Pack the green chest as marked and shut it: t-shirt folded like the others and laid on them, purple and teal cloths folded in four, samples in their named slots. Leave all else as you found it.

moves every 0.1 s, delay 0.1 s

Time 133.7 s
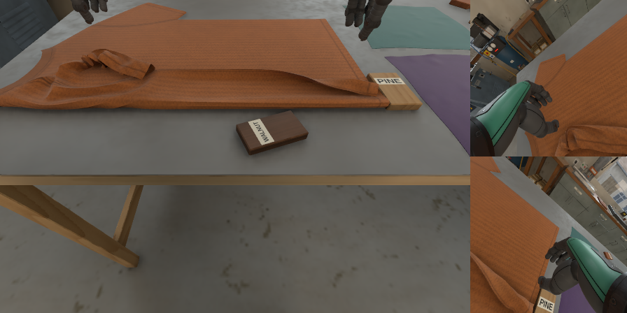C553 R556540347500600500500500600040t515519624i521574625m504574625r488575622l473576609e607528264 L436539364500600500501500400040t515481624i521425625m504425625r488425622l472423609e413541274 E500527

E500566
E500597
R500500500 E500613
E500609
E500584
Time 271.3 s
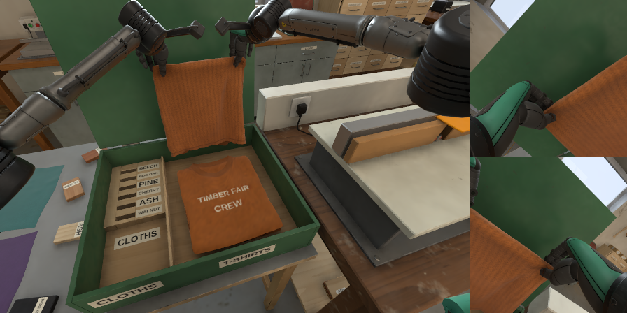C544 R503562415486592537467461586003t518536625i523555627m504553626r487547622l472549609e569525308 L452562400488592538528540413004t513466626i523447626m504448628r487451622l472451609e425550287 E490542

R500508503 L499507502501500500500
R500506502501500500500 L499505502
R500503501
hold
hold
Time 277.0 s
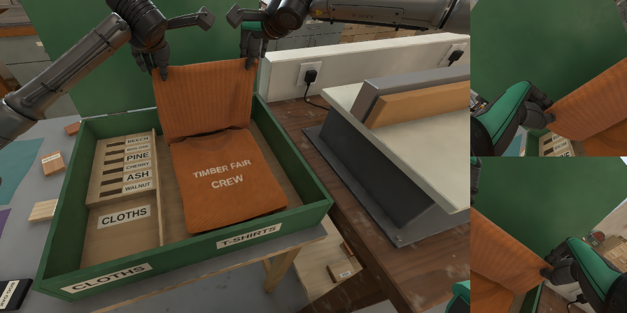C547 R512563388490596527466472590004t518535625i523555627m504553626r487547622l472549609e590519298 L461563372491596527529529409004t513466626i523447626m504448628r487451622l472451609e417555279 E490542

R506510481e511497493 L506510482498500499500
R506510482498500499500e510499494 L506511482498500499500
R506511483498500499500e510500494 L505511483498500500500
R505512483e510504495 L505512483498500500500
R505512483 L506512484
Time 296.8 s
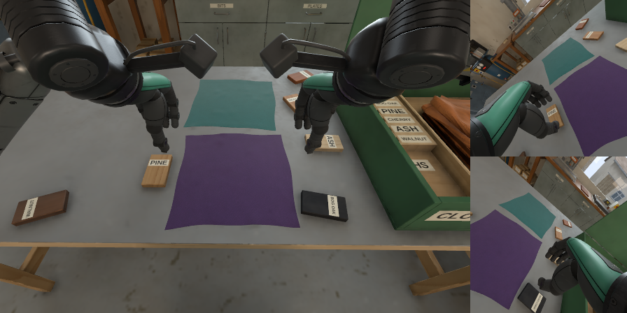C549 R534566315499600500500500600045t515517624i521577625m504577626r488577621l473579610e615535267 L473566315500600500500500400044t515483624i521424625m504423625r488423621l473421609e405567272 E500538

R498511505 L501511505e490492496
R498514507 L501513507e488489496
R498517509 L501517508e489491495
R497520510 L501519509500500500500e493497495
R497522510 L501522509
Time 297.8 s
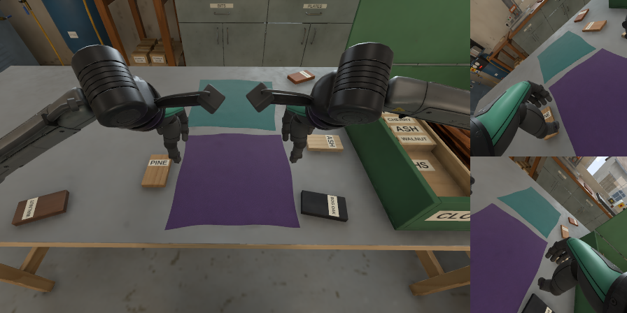C549 R531583323499600499500501600045t515517624i521577625m504577626r488577621l473579610e612542269 L474583323500600500500500400044t515483624i521424625m504423625r488423621l473421609e400566268 E500538

R499520505 L501519505
R499518504500499499500 L501519504
R499517503 L501518503
R499517502 L500516502500500500500
R499517501 L500516501
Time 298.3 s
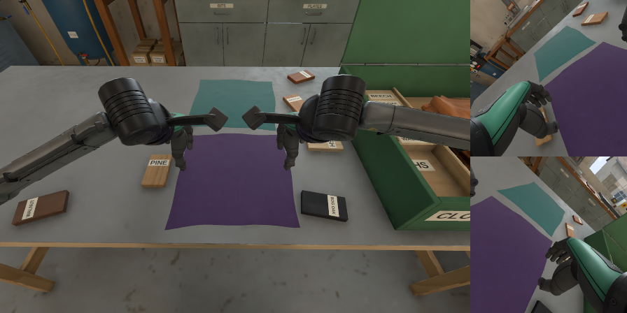C549 R531592326500600499499501600045t515517624i521577625m504577626r488577621l473579610e611546270 L475593325500600500500500400044t515483624i521424625m504423625r488423621l473421609e400570266 E500538

R499515501 L500515500
R500514501 L501515500
R500515500 L500515500
R500514500 L500514500
R500513501 L500513500
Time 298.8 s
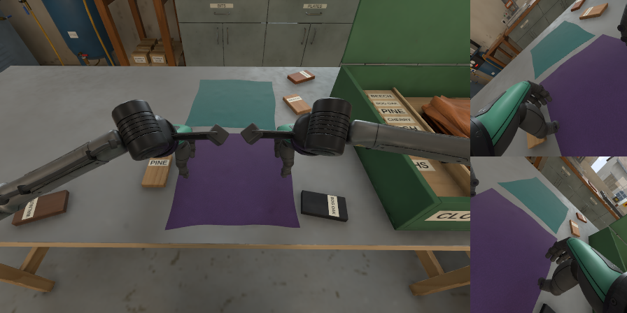C549 R530601327500600499499501600045t515517624i521577625m504577626r488577621l473579610e610549270 L475600326500600500500500400044t515483624i521424625m504423625r488423621l473421609e400572264 E500538

R500512501 L500512500
R500511500 L500510500
R500508500 L500509500
R500506500 L501507500
R500505500 L500505500
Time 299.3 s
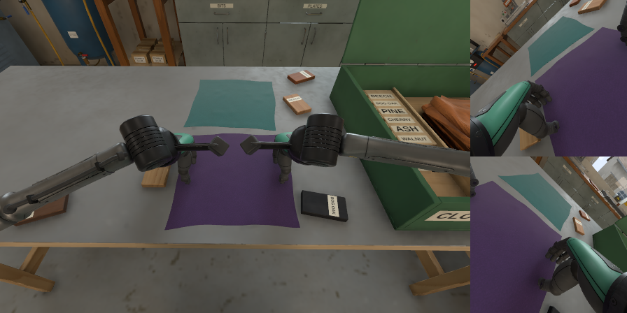C549 R530606327500600499499501600045t515517624i521577625m504577626r488577621l473579610e610551270 L475606326500600500500500400044t515483624i521424625m504423625r488423621l473421609e400574262 E500538

L500503500
R500502499
Rm500501500
hold
Lm500500501
hold
Li499499501
hold
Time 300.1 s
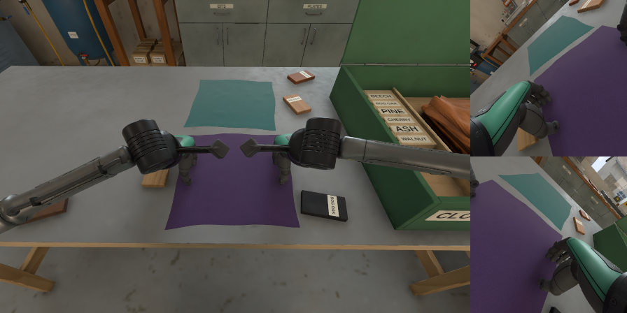C549 R530607327500600500499500600045t515517624i521577625m504577625r488577621l473579610e610552270 L475608326500600500500500400045t515483624i521423625m504424625r488423621l473421609e400574262 E500538

Rt500505500i500496500m500496500r500495500l500497500 Lt500495500i500505500m500505500r500505500l500506500
L500502499i500506500
R500503499t500505500i500495500m500495500r500495500l500496500 Lt500495500i500506500m500505500r500505500l500506500
Rt500504500i500496500m500495500r500495500l500496500 L500502499t500496500i500506500m500505500r500505500l500505500
Rt500503500i500496500m500495500r500495500l500496500 Lt500496500i500506500m500505500r500505500l500505500
R500503499499500500500t500503500i500496500m500495500r500495500l500496500 Lt500496500i500507500m500505500r500505500l500505500
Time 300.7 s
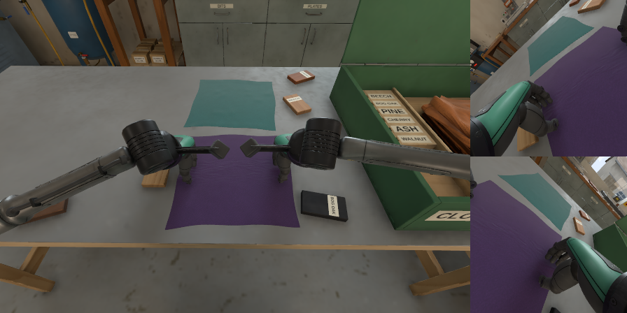C549 R530607328500600500499500600035t515522624i521573625m504571625r488571621l473575610e610552270 L475607326500600501500501400034t515478624i521429626m504429625r488429622l473428609e400575262 E500538

Rt500504500i500496500m500495500r500495500l500496500 Lt500496500i500506500m500505500r500505500l500505500
Ri500496500m500495500r500495500l500496500 Lt500495500i500507500m500505500r500505500l500505500
Rt500504500i500496500m500495500r500495500l500495500 Lt500495500i500507500m500505500r500505500l500505500
Rt500504500i500496500m500495500r500495500l500495500 Lt500495500i500507500m500505500r500505500l500505500
Rt500504500i500496500m500495500r500495500l500494500 Lt500495500i500508499m500505500r500505500l500504500
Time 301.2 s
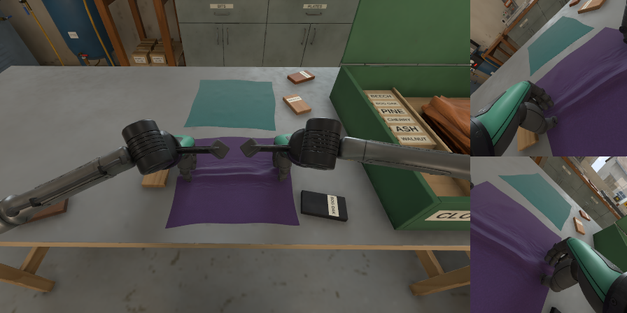C549 R530607328500600500499500600025t515526624i521568625m504564625r488563621l472569610e610552270 L475607326500600501500501400020t515472625i521437626m504437625r488437622l472436609e400575262 E500538

Rt500505500i500496500m500495500r500495500l500494500 Lt500494500i500508499m500505500r500505500l500505500
Rt500505500i500496500m500495500r500495500l500494500 Lt500494500i500508499m500505500r500505500l500505500
Rt500505500i500496500m500495500r500495500l500494500 Lt500493500i500506500m500505500r500505500l500505500
Rt500506500i500496500m500495500r500495500l500494500 Lt500493500i500506500m500506500r500505500l500505500
Rt500506500i500496500m500495500r500495500l500494500 Lt500492499i500506498m500506499r500505500l500505500
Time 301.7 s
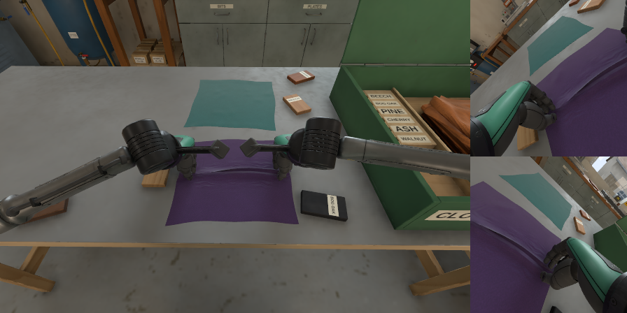C549 R530607327500600500499500600013t515530625i521561625m504557625r488555622l472559610e610552270 L475607326500600500500500400005t515466625i521447626m504445626r488445622l472444609e400575262 E500538

R501503501t500507499i500496500m500495500r500495500l500494500 Lt500492499m500506499r500505500l500505500
Rt500507499i500496500m500495500r500495500l500494500 Lt500491499m500505500r500505500l501504500
Rt500507500i500496501m500495500r500496500l500495499 Lt500492499r500504500
Rt500507500i500496500m500495500 Lt500492499
Rt500502499i500494499 Lt501491497m500502499
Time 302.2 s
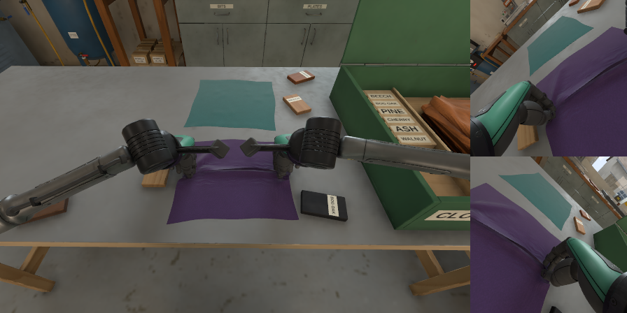C549 R530607327500600500499500600003t515535625i521555626m504550626r488548622l472550610e610552270 L475607326500600500500500400000t515460626i522451625m504452626r488452622l473451609e400575262 E500538

Ri500493499m500498499 Lt501486494i499506498m501503498
Lt502480493i498510497m501505498
Ri500495499
Rt501511498i500499499m500497499
Rt501516495i500497498m501496498 Lt502483494
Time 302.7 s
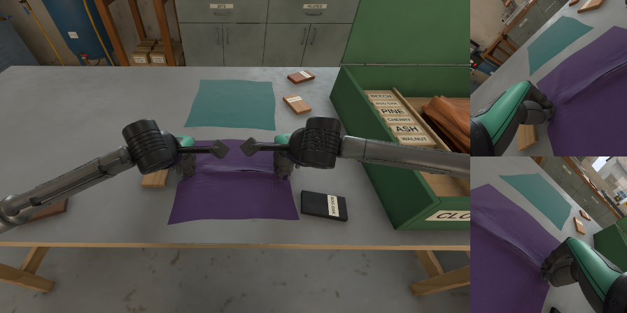C549 R530607328500600500499500600000t515533625i521549625m504548626r488547622l472549609e610552270 L475607326500600500500500400000t514456625i521450626m504454625r488453622l473451609e400575262 E500538

Rt502520493i499495497m501495497 Lm500503498
Rt502520494i499494498m501495498
Rt502519494
hold
hold
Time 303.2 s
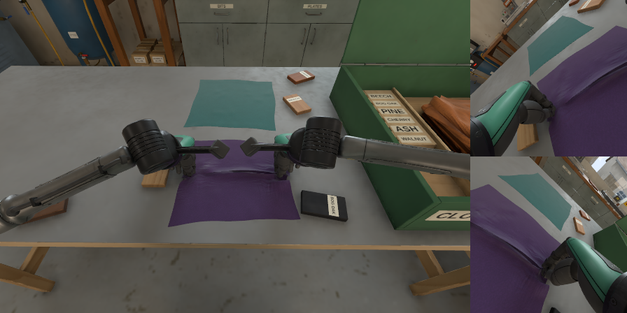C549 R530607328500600500499500600000t514537625i520549625m504547626r488547622l472549609e610552270 L475607326500600500500500400000t514456625i521450626m504454625r488453622l473451609e400575262 E500538

Ri500493497
hold
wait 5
R500500499 L499499500
R500496499 L499495501
R501490500 L499489501
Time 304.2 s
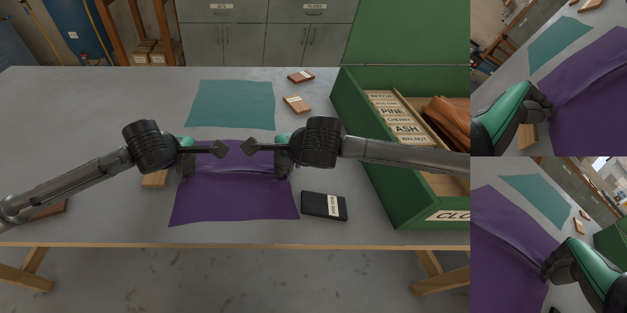C549 R530607327500600500499500600000t515537625i521549625m504547626r488547622l472549609e610552270 L475607326500600500500500400000t514456625i521450626m504454625r488453622l473451609e400574262 E500538

R501484501 L500483501
R501482501 L500481500
R500482501 L500482501
R500483501 L500483501
R500483501 L500483501
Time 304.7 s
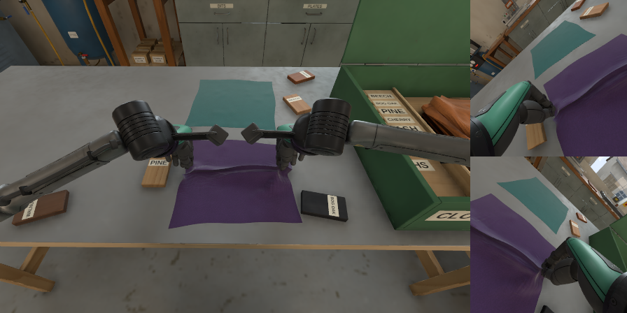C549 R530599328500600500499500600000t515537625i521549625m504547626r488547622l472549609e610549270 L475599327500600500500500400000t514456625i521450626m504454625r488453622l473451609e400573264 E500538

R500486500 L500485501t501501499i499500500m500496500r500496500l500496500
R500489500 L500489501i499500500
R500493500 L500494500i500500499
Lt501497499
Lt501495498i501501499
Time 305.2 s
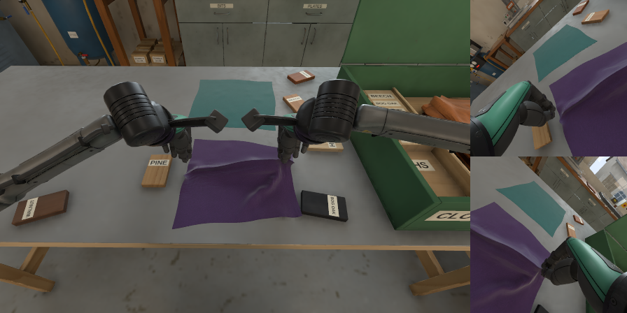C549 R531594328500600500499500600000t515537625i521549625m504547626r488547622l472549609e611547271 L475594327500600500500500400000t514460625i521450625m504450625r488449622l473447609e401571266 E500538

Lt501495499m500501500
Li500499500
Lt501496499
Lt501497499i500498500m501500500
Lm501500500
R500500500 Lm500500499
Lm499500500
Lt501496499
hold
hold
Lt501497499
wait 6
Li501497501
hold
hold
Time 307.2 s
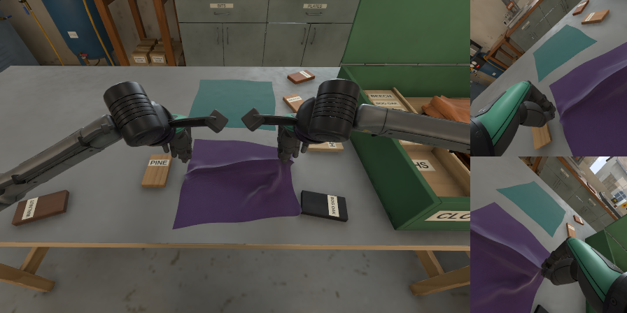C549 R530594328500600500499500600000t515537625i521549625m504547626r488547622l472549609e610547271 L475594327500600500500500400000t513460625i521451625m504450625r488449622l473447609e401571266 E500538

Lt501497499i500499500
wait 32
Li501497501
R500500500
R499503500 Li501498500
R499507499 Li500499500
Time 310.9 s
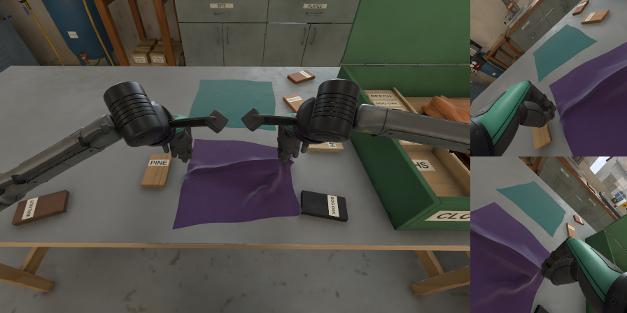C549 R530594328500600500499500600000t515537625i521549625m504547626r488547622l472549609e610547271 L475594327500600500500500400000t513459624i522450626m504450625r488449622l473447609e401571266 E500538

R498510499
R498511499
R498511499
R498510499
hold
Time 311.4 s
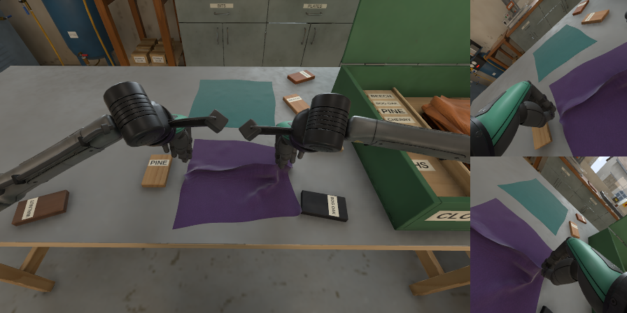C549 R530599328500600500499500600000t515537625i521549625m504547626r488547622l472549609e610549271 L475594327500600500500500400000t513459624i522451625m504450625r488449622l473447609e401571266 E500538

R499502500
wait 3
Rm500496498
Rt501509497i500504501m499504500r499507501l498507502
Rt500493499i500516501m499516500r499517501l498519502
Rt500481499i500524501m500525500r499527501l500526501
Rt500478500i500524499m500526501r500520500
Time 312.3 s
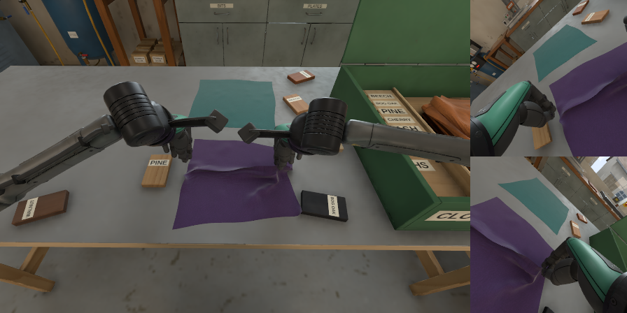C549 R529600328500600500499500600000t515538624i521553626m504552626r487554622l470556611e609549271 L475594327500600500500500400000t513459624i522451625m504450625r488449622l473447609e401571266 E500538

Rm501515499r501510499
Rt500494500m500507499r501506499l502506499
Rl501504499
hold
hold
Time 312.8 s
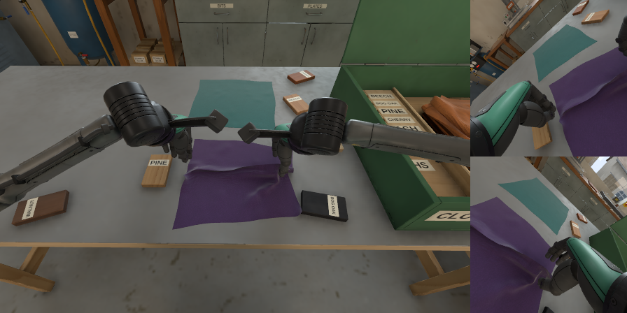C549 R529600328500600500499500600045t515517624i521577625m504576625r487576622l472578610e609549271 L475594327500600500500500400000t513459624i522451625m504450625r488449622l473447609e401571266 E500538

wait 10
R500499500499500500500
R500497501498500500500
R500496503497500500500
R500495504497500500500
R500494505497500500500
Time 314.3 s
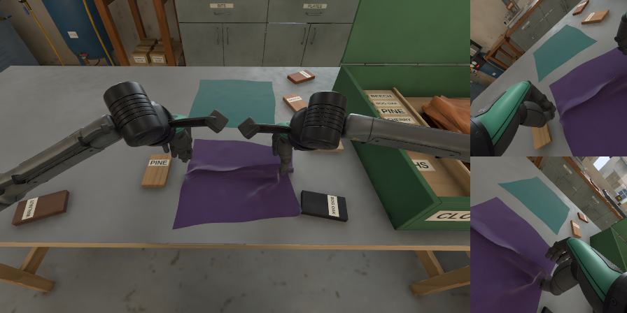C549 R529599328500600497499503600045t515517624i521577625m504577625r487577622l472579609e609549272 L475594327500600500500500400000t513459624i522451625m504450625r488449622l473447609e401571266 E500538

R500492505498500500500
R500492505498500500500
R500495503498500500500
hold
Li501497501
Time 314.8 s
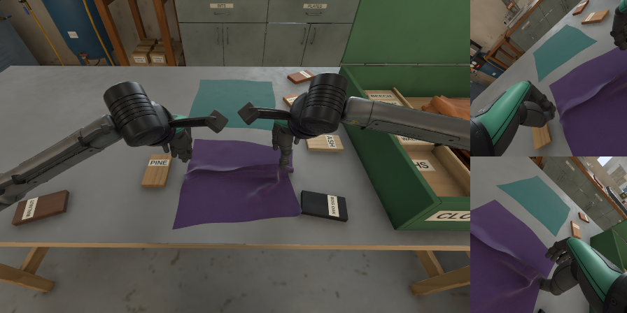C549 R529596330500600493499507600045t515517624i521577625m504577625r487577622l472579609e608548273 L475594327500600500500500400000t513459624i522451625m504450625r488449622l473447609e401571266 E500538

hold
Li500498500
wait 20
Lt500498499
hold
hold
Lt501496498
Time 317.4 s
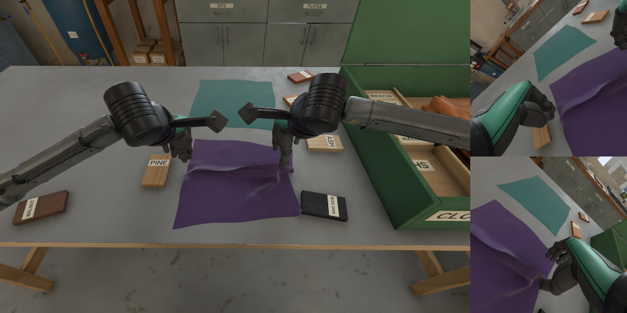C549 R529596330500600493499507600045t515517624i521577625m504577625r487577622l472579609e608548273 L475594327500600500500500400000t513460624i522451625m504450625r488449622l473447609e401571266 E500538

Lm501501499
R500500502499500500500 Li501498500
R501500505496500500500 Lt501496499
R501501509493500500500 Lm500501500
R501503512490500500500 Li500498500
R500505513489500500500 Li500498500
R500507512488500500500 Li500498500
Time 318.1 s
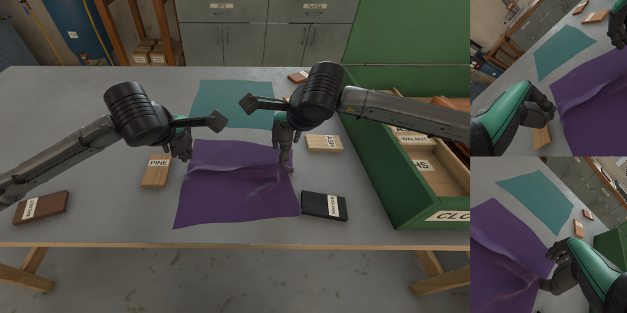C549 R530597333500599484499516599045t515517624i521577625m504577625r487577622l472579609e605547275 L475594327500600500500500400000t513459624i522451625m504450625r488449622l473447609e401571266 E500538

R500510510490500500500
R501514508493501500500
R501516505496500500500
R500516503
R500511501
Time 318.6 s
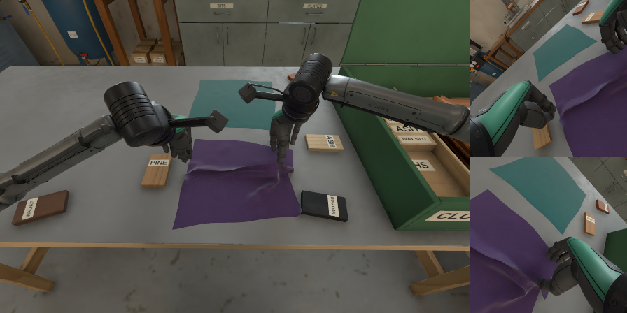C549 R530603337500595469500531595045t515517624i521577625m504577625r487577622l472579609e600549279 L475594327500600500500500400000t513459624i522451625m504450625r488449622l473447609e401571266 E500538

hold
hold
R500502501
R499502504
R498501508i500502500
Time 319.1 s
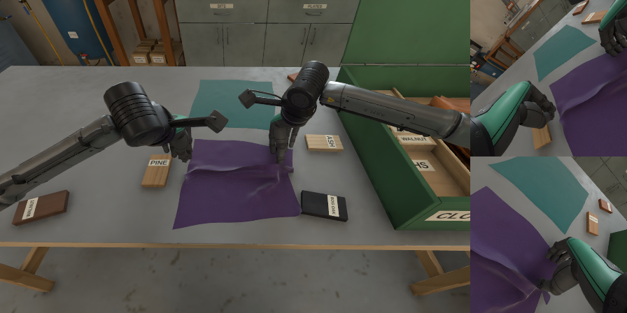C549 R530605338500595469499531595044t515517624i521575625m504577625r487577622l472579609e600550279 L475594327500600500500500400000t513459624i522451625m504450625r488449622l473447609e401571266 E500538

R497501511
R496501513i500504501
R495501514i500505501
R495501514
R496501514i500506501
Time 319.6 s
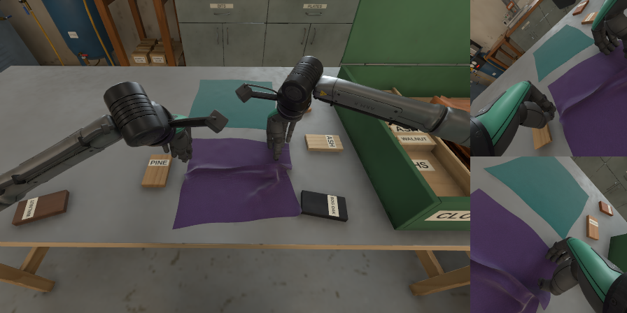C549 R528605343500595469499531595044t515517624i521574625m504576625r487577622l472579609e596550282 L475594327500600500500500400000t513459624i522451625m504450625r488449622l473447609e401571266 E500538

R496501514i500507501
R496501515
R496501515
R496502515i501507500
R496502514i501507500
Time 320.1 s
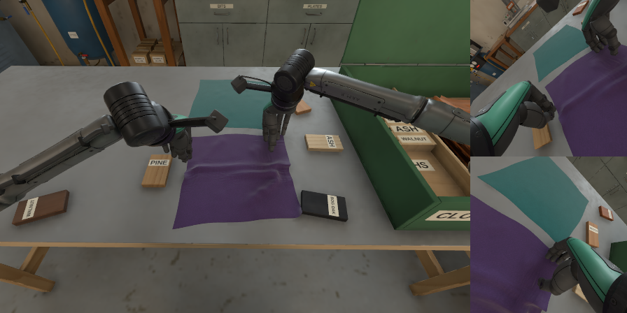C549 R526605351500595469499531595044t515517624i521575626m504577625r487577622l472579609e590550285 L475594327500600500500500400000t513459624i522451625m504450625r488449622l473447609e401571266 E500538

R496502513i501507500
R497502510 Li501497500
R498502507
Ri500507501
hold
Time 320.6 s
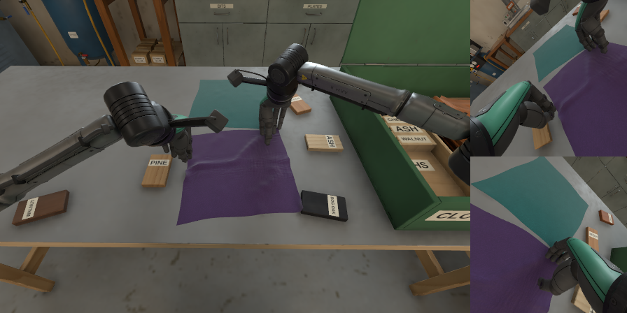C549 R524605356500595469499531595045t515517624i521576625m504577625r487577622l472579609e586550287 L475594327500600500500500400000t513459624i522451625m504450625r488449622l473447609e401571266 E500538

R500502500
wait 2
R501499500501501499500t500498500i501509500m500503500r500503500l500503500 Lt500499499i501493501m500498500r500497500l499498501
R501494499 Lt500511501i502485502m499487501r499487501l497488502
R500488499503500500500 L501501499t500525501i502474502m500476501r500476501l499479501
R500483498504500500500i499500500 L502501498t500527500i501473499m500474500r500475500l501477499
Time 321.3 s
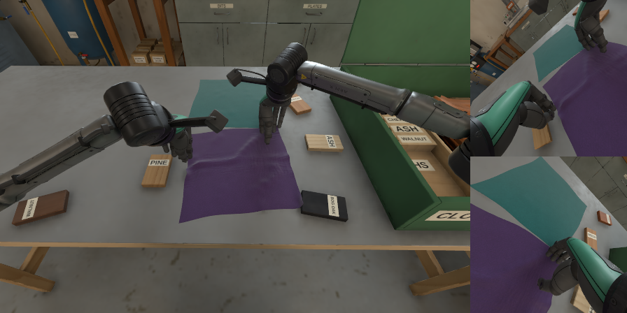C549 R524604356500595470500530595051t515515624i522584626m504579625r487579622l472581609e586549287 L475594327500600500500500400000t513461623i523447627m504447625r487445622l472444610e401571266 E500538

R500484497506500500500i499495500 L503501497501500500500t501519499i499481498
R500487495506500500500i499494500 L503501498t501508499i498491498l501490499
R501492492507500500500 L503502498t501502500
R502494490507500500500i500498500 L503502498
R503495486507500500500 L502501498501500500500
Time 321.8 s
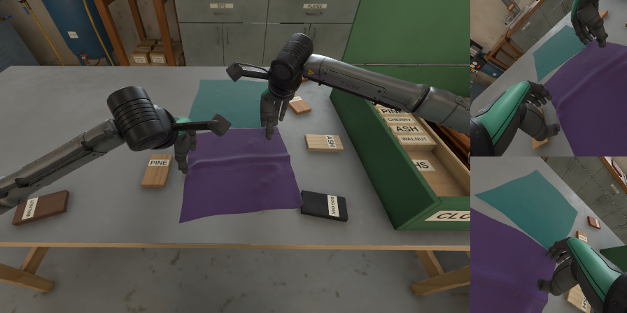C549 R524598355500598480500520598050t515515624i521580626m504580625r487580622l472582609e590547285 L476595326500600501500501400052t514487624i522420625m504421625r487420622l472418610e402572266 E500538

R503495483506500500500 L502501498i499501500
R503496479506500500500 L502501498t501499500
R503497477506500500500 L503502498
R504498475507499500500 L503501498501500500500
R505498473507499500500 L502501498
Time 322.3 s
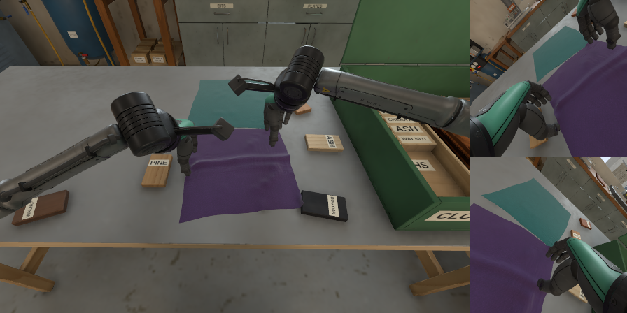C549 R526596346500600491500509600050t515515624i521580626m504580625r487580622l472582609e599547280 L477595325500600502500502400051t515487624i521420625m504421625r487420622l472418610e402572266 E500538

R506498472506500500500 L502501498
R505498473505500500500 L502501498
R504499478504500500500 L502501499501500500500
R503500484
R502500491501500500500 L500500499
